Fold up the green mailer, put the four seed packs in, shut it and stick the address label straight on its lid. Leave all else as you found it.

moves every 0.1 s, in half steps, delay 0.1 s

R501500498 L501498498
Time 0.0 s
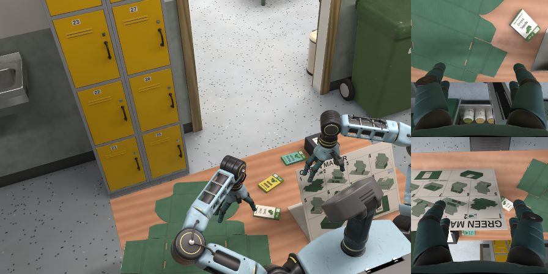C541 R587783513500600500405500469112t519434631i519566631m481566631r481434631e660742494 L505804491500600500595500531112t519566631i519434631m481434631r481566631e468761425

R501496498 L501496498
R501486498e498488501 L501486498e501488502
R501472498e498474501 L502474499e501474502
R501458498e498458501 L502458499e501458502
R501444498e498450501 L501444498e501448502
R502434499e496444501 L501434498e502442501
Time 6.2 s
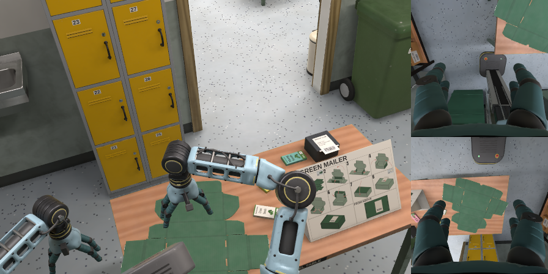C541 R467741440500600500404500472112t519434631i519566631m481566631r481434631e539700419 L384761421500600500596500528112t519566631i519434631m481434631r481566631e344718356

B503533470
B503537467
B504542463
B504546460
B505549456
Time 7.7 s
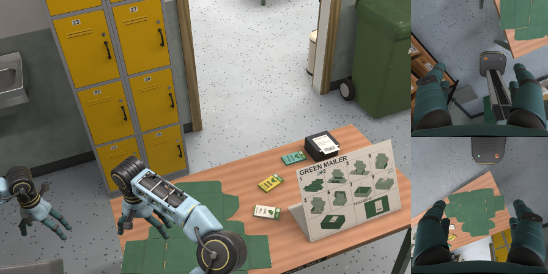C541 R437741429500600500402500520112t519434631i519566631m481566631r481434631e491700377 L355761451500600500598500480112t519566631i519434631m481434631r481566631e289718413

B508572436
B509572435
B509573435
B508573435
B508572436
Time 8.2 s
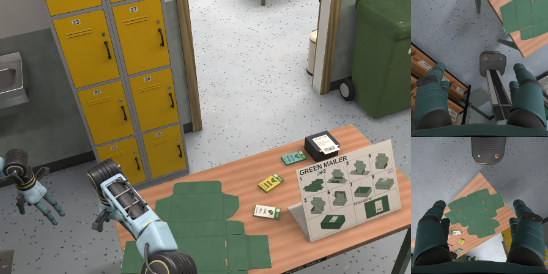C541 R422741429500600500409500542112t519434631i519566631m481566631r481434631e462700366 L347761469500600500591500458112t519566631i519434631m481434631r481566631e275718447

B508571437
B508570438
B508569439
B508567440
B507565442
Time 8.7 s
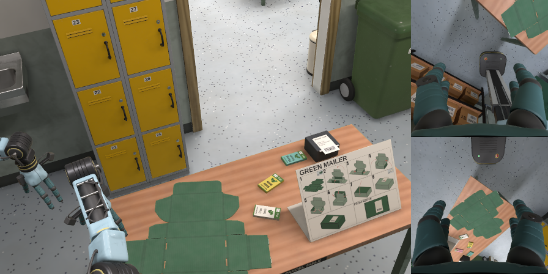C541 R407741433500600500421500561112t519434631i519566631m481566631r481434631e432700362 L343761489500600500579500439112t519566631i519434631m481434631r481566631e268718483

B506562444
B506560447
B506557449
B505554452
B505550455
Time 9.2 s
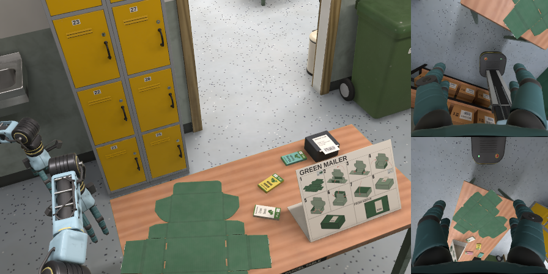C541 R395741439500600500434500575112t519434631i519566631m481566631r481434631e406700364 L343761506500600500566500425112t519566631i519434631m481434631r481566631e268718515

B504547459
B504543462
B503539465
B503535468
B503531472
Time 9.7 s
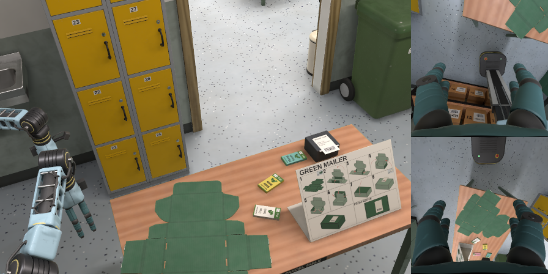C541 R388741444500600500446500584112t519434631i519566631m481566631r481434631e388700369 L345761518500600500554500416112t519566631i519434631m481434631r481566631e273718538

B502527476
B502522481
B501518485
B501513489
B500508492
